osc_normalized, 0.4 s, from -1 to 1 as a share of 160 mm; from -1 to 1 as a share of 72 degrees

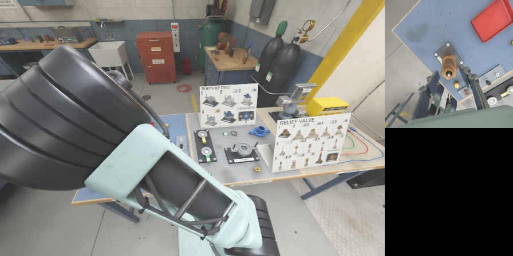R 384 383 1096, 0 0 -100, 92 -39 0, 61. Base. Camera 0 126 1576, 69 -8 -72, -11 -99 0

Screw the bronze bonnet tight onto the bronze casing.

[0.001, 0.000, 0.000, -0.001, -0.001, 0.653, 0.12, 0.000, 0.000, 0.000]
